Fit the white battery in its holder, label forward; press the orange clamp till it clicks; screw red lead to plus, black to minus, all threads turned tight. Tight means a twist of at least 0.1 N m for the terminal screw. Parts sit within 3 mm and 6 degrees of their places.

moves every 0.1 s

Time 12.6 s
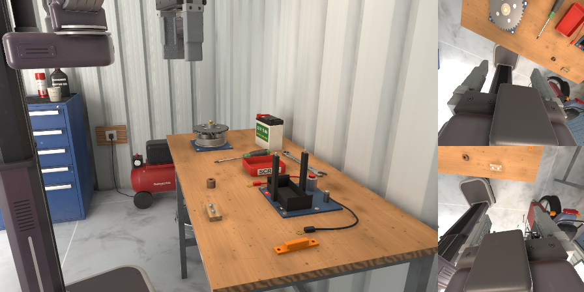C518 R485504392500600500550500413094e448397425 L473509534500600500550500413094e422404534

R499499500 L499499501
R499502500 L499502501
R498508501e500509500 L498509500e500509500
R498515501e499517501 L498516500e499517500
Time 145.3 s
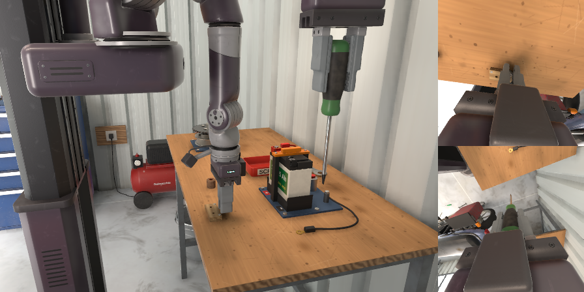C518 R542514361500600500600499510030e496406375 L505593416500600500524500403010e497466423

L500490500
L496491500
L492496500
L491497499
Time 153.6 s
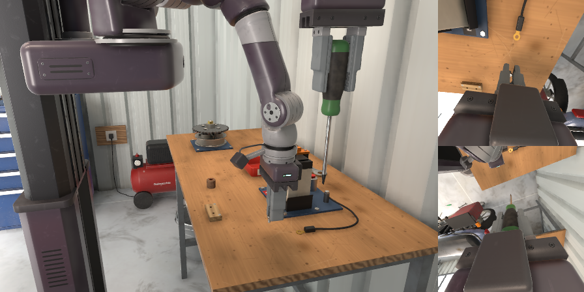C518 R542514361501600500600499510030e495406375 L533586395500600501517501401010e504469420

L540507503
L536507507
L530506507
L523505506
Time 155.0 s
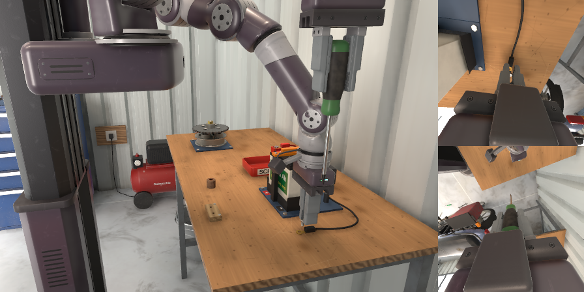C518 R542514361501600500600499510030e495406375 L549590398500600500517500402010e509484428

L494505501500497500500
L497504501
L498505501
L500504501
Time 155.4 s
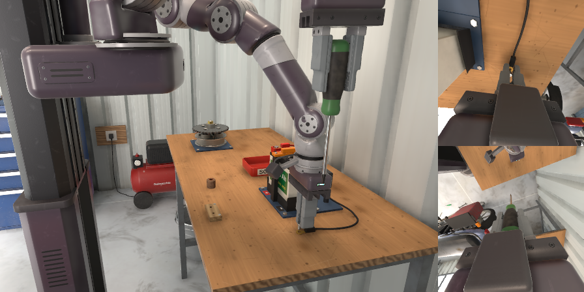C518 R542514361501600500600499510030e494407375 L548592398500600500520500402010e508486428

L500502501
hold
hold
hold
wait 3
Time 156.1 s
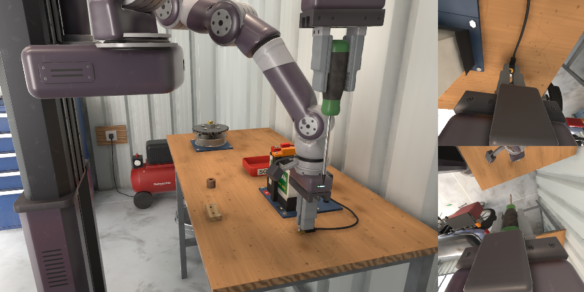C518 R542514361500600500600499510030e494407375 L548593398500600500520500402010e508487428

L499500500
hold
L499500501
L499500501
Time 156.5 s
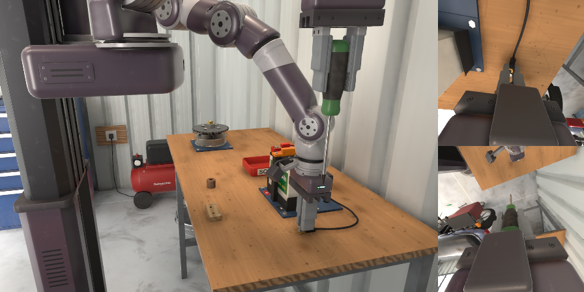C518 R542514361501600500600499510030e494407375 L548594398500600500520500402010e508488428

L499501501
L499501500
hold
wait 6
L499499501
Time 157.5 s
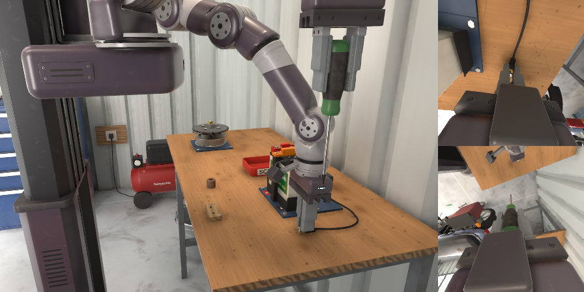C518 R542514361500600500600499510030e494407375 L548594398500600500520500402010e508489428

L498499501500502500500
L498499501500503500500
L499499501500503500500
L499499501500501500505
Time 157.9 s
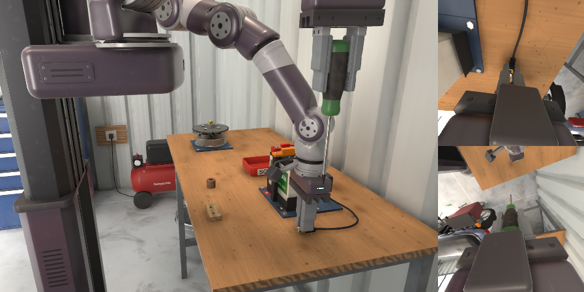C518 R542514361501600500600499510030e494407375 L548594398500600500517500401013e508488428

hold
hold
L499500500
L499502500
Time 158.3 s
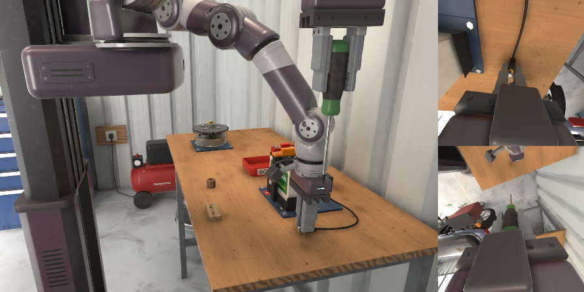C518 R542514361500600500600499510030e494407375 L548594398500600500517500401015e508489428

L499503501
L499504501
hold
hold
